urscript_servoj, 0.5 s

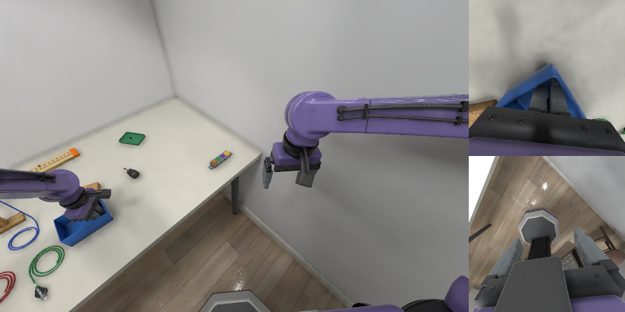R joints 150 42 45 124 -28 -85 83, 392 -162 1037, 0 0 -100, 0 -100 0, 94. L joints 134 39 -9 98 -23 -37 89, 446 451 797, 0 -4 -100, -100 6 0, 9. Torso joints 728. Base. Camera 128 -6 1442, 66 -5 -75, -8 -100 0
servoj([2.6225, 0.7354, 0.7862, 2.1623, -0.4973, -1.4919, 1.4495]) # right
rq_move(0) # right
servoj([2.3378, 0.6793, -0.1546, 1.7166, -0.4030, -0.6542, 1.5584]) # left
rq_move(232) # left
set_torso([0.728])
set_base([0.000, 0.000, 0.0000])

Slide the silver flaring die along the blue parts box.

servoj([2.3440, 0.6935, -0.1644, 1.7013, -0.3940, -0.6687, 1.5556]) # left
rq_move(255) # left
set_base([0.000, 0.000, -0.0004])
